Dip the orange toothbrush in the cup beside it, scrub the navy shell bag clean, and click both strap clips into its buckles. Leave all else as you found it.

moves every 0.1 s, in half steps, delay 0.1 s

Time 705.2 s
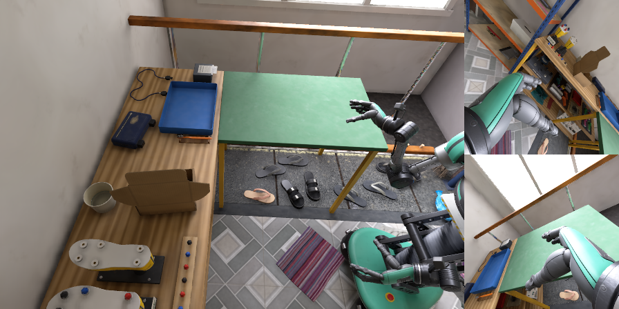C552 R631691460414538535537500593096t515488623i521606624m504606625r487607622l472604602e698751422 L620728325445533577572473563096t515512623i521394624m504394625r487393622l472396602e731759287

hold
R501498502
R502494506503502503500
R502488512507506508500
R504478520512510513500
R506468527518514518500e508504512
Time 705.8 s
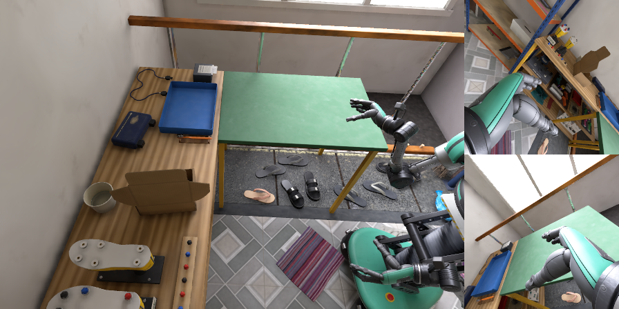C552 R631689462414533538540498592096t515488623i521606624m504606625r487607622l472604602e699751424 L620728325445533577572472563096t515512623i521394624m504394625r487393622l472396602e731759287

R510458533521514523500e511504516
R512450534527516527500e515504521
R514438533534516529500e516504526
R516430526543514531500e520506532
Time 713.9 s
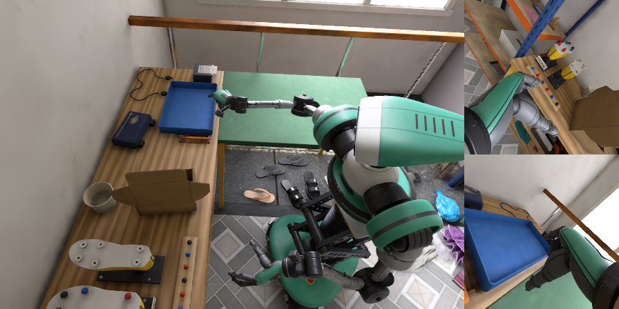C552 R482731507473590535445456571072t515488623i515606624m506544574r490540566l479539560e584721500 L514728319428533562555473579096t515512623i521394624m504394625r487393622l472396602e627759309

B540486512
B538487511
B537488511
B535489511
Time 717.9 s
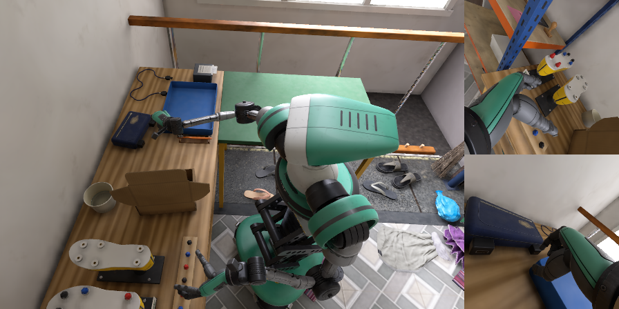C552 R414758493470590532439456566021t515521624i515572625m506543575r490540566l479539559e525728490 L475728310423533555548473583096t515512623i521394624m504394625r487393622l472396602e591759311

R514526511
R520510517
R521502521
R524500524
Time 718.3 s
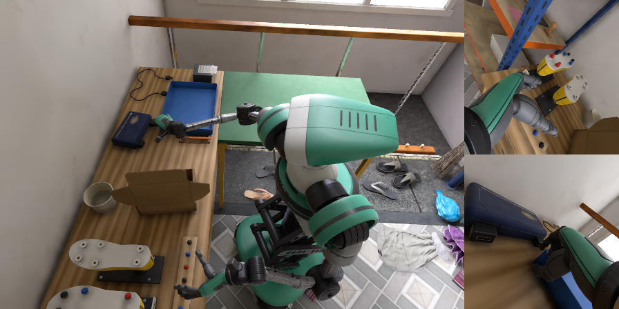C552 R417763496470590532439456566021t515521624i515572625m506543575r490540566l479539559e529728492 L475728310423533555548473583096t515512623i521394624m504394625r487393622l472396602e591759311

R526500525e523482522
R526498525t500501500
R521498521t500506500i500496500m500500498r500500499l500500499
R512498513m500500497r500500497l500500497
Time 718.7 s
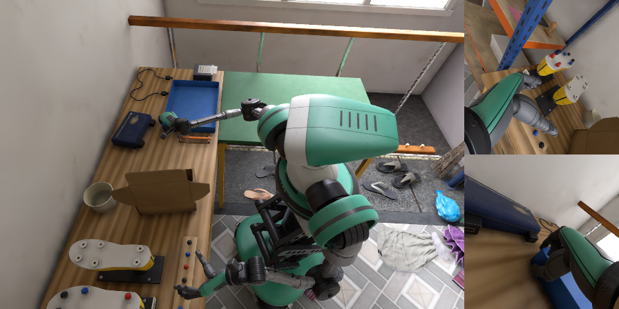C552 R422763501470590532439456566022t515521624i515572625m506544574r490540566l479539559e534725496 L475728310423533555548472583096t515512623i521394624m504394625r487393622l472396602e591759311

Ri501495499m500500497
Rm500500497r500500497l501500497
R500500500m500500497r500500497l500501498
Rt500503499i500498500m500500497r500501498
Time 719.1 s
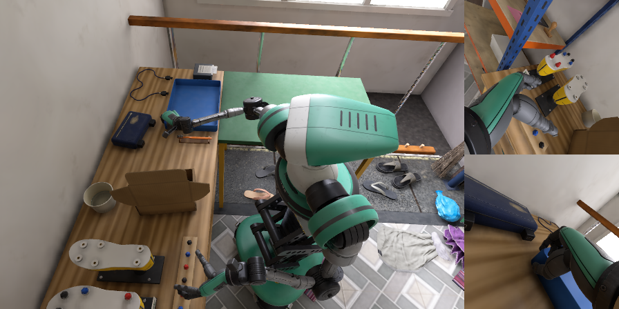C552 R423763502470590532439456566016t515525624i516568624m506544569r490540561l479540555e535725496 L475728310423533555548473583096t515512623i521394624m504394625r487393622l472396602e591759311

hold
R500496500t500501500i500500501
R494480493m500500501r500500501l501500501
R488460489l500500501
R495434489499494496500t500498500m500500502r500500501
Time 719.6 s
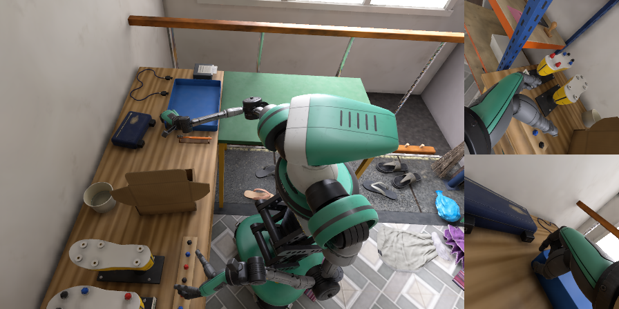C552 R422759501470590532439456566014t515527624i516569625m506544569r490541562l479540556e534724496 L475728310423533555548473583096t515512623i521394624m504394625r487393622l472396602e591759311

R506418492498486492500t500495500i500504500m500500502r500500502l500500502
R522438491498470486500t499493500i499505500m500500502
R536466489496458480500t500495500m500500502r500500502
R541482490496452478500t500497500m500500503r500500502l500500501
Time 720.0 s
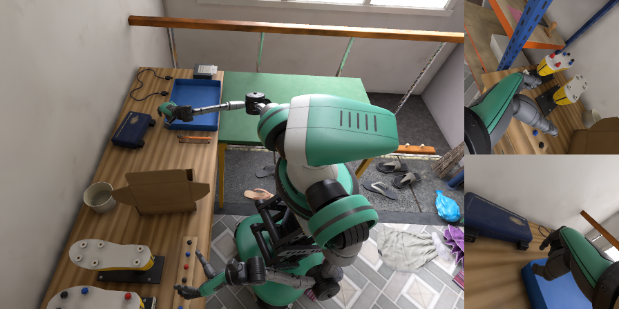C552 R426747498473593525423464552023t515521624i515573625m506543571r490541564l478540558e540720500 L475728310423533555548472583096t515512623i521394624m504394625r487393622l472396602e591759311

R541484492496450478500i500501500l500500501
R541484490498450480500m500500502
R541484490499448482500r500499501
R541486490499448482500l501499501
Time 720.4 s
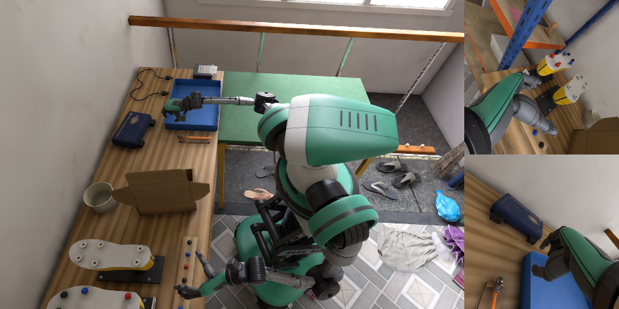C552 R435744496480597514405477520024t515520624i515574625m506543574r490541565l478540558e550720502 L475728310423533555548472583096t515512623i521394624m504394625r487393622l472396602e591759311

R543486489497448484500
R542484487498448488500
R542484487501446489500
R544486487504446493500e517496501
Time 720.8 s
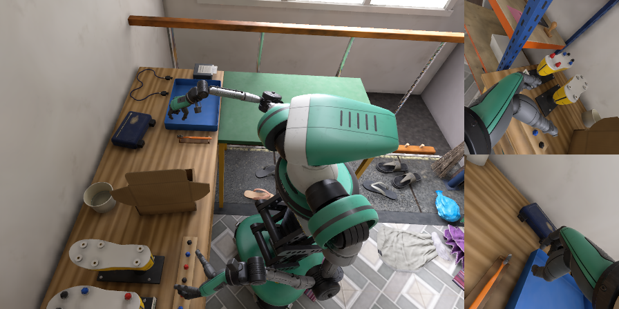C552 R444740493484598508403486482024t515520624i515574625m506543574r490540566l479539559e555720502 L475728310423533555548473583096t515512623i521394624m504394625r487393622l472396602e591759311

R546488486505446496500e521498500
R546488486506446498500
R546488486507446502500
R544488487510446505500
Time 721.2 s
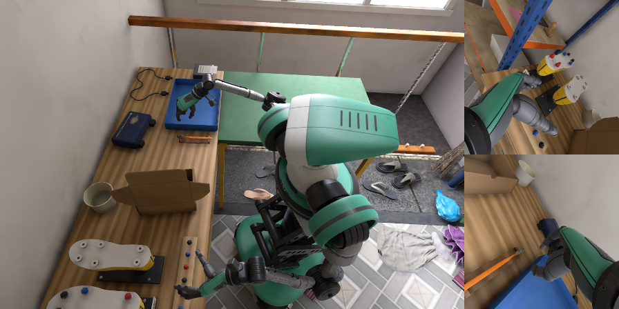C552 R455737490480598507420488441024t515520624i515574625m506543574r490540566l479539559e560721501 L475728310423533555548473583096t515512623i521394624m504394625r487393622l472396602e591759311

R544488487511448509500
R546488486512450513500
R546490486513450517500
R545490489517452520500
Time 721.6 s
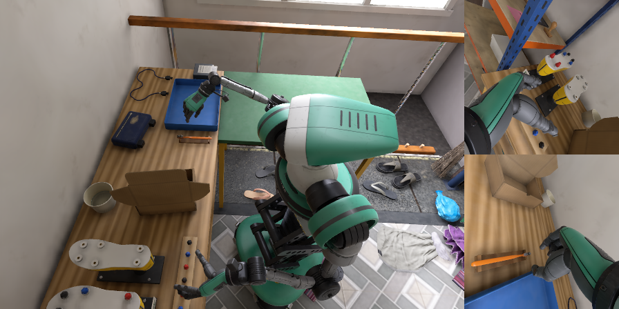C552 R463734487469595507444488418024t515520624i515574625m506543574r490540566l479539559e565725499 L475728310423533555548472583096t515512623i521394624m504394625r487393622l472396602e591759311

R543490489517454522500
R542490487516456524500
R540492488516456526500e528518481
R538502488519458528500
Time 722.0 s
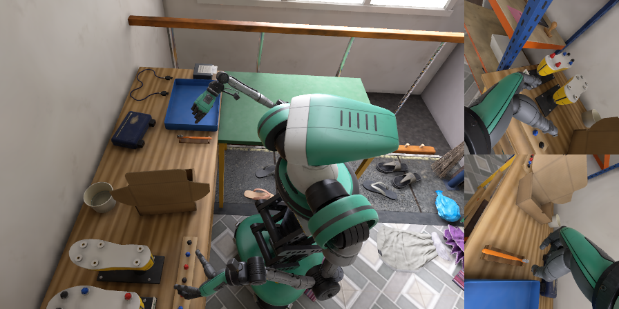C552 R471732485449586505476492403024t515520624i515574625m506543574r490540566l479539559e571729495 L475728310423533555548473583096t515512623i521394624m504394625r487393622l472396602e591759311

R535516492518462526500
R517550495512474519500
R499578496505486511500
R491574498
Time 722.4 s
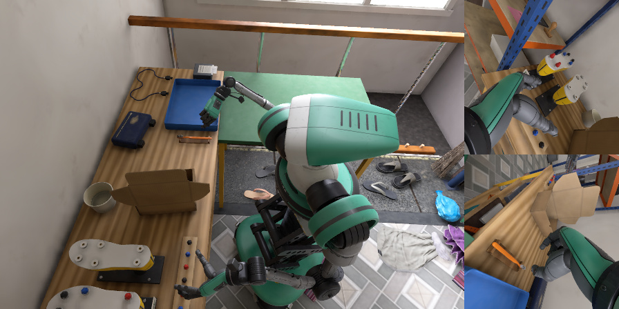C552 R475741483436577502497499400024t515520624i515574625m506543574r490540566l479539559e577735488 L475728310423533555548473583096t515512623i521394624m504394625r487393622l472396602e591759311

R494552500502498499500
R498526499
hold
hold
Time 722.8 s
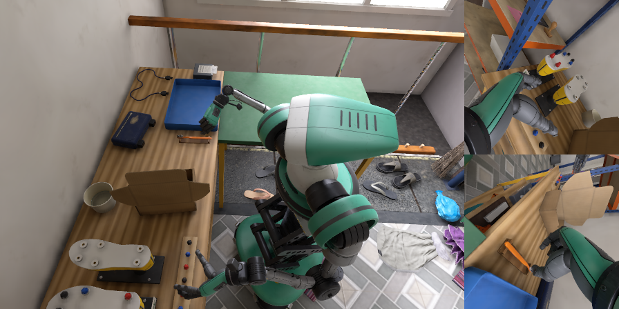C552 R474748483436577502497500400024t515520624i515574625m506543574r490540566l479539559e577736487 L475728310423533555548473583096t515512623i521394624m504394625r487393622l472396602e591759311

hold
hold
R494516502t500503500i500497500
R490534503498498501500t500505499i500495499
R489546503498496501500t501518496i502482496m500500498r500501498l500500498
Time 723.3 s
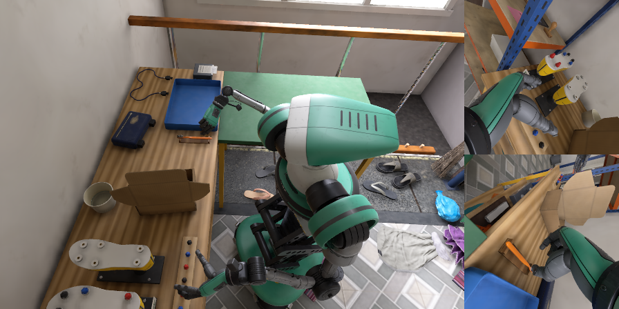C552 R473751483436577501498500400021t515522624i515572625m506543574r490540566l479539559e577737486 L475728310423533555548473583096t515512623i521394624m504394625r487393622l472396602e591759311

R489548503t500500501i500499500m500500501r500501500l500500501
R490544503t501511498i501489498m500500499r500500499l500500499e498502499
R494536502t500493502i499508502m500500501r500500501l500500501
R496528501t500495501
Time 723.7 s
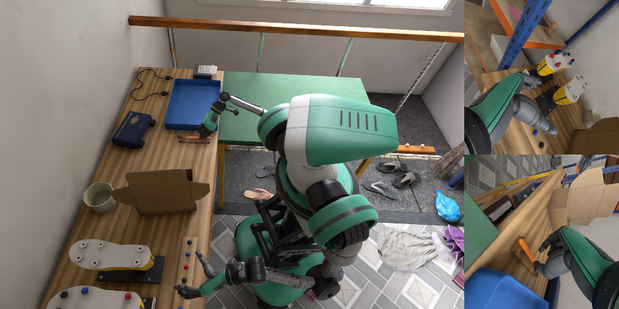C552 R471762484436577500499499400010t516529623i516565625m507543574r490540566l479539559e576738485 L475728310423533555548473583096t515512623i521394624m504394625r487393622l472396602e591759311

R496524499500498500500
R498514499
hold
hold
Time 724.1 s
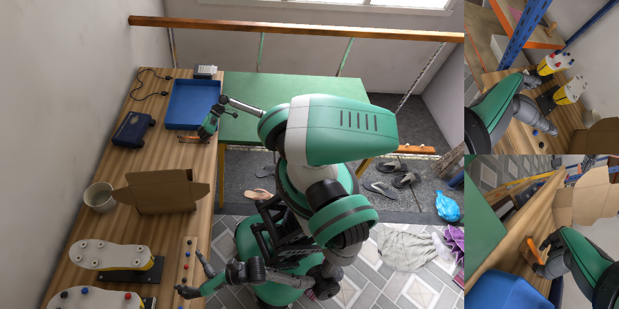C552 R470764484436577499500499400018t515523625i515570625m507543574r490540566l479539559e576739485 L475728310423533555548473583096t515512623i521394624m504394625r487393622l472396602e591759311

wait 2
R500504500t500504500i500497500
R500506500502502501500t500506500i500495500
R500504500t500506500
R502500499500500500500t500505500i500495500
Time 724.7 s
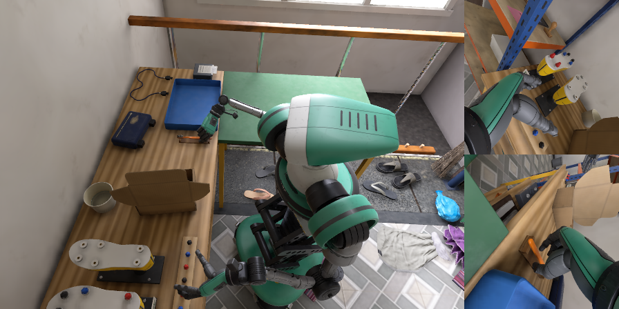C552 R470765484435576501499500400012t515528625i516567625m507543574r490540566l479539559e576739484 L475728310423533555548473583096t515512623i521394624m504394625r487393622l472396602e591759311

Rt500505500i500495500
Ri500495500
Rt499505500i500495500
R500500500t499505500i500495500
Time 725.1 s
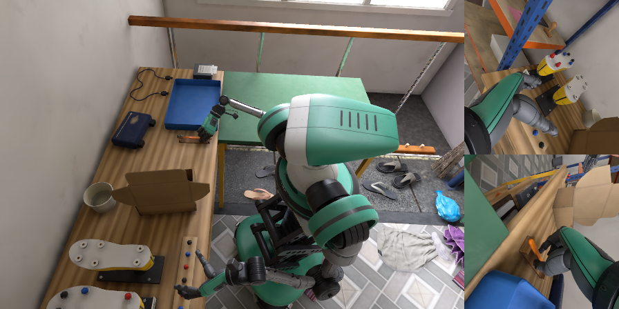C552 R470765484436576500500500400004t516533625i516561626m507543574r490540566l479539559e576739485 L475728310423533555548473583096t515512623i521394624m504394625r487393622l472396602e591759311

Rt500505500i501494500
Rt500502499i500498499
Rt501506498i501493498m500500499r500500499l500500499
Rt502511496i502489496m500500497r500500497l501500497
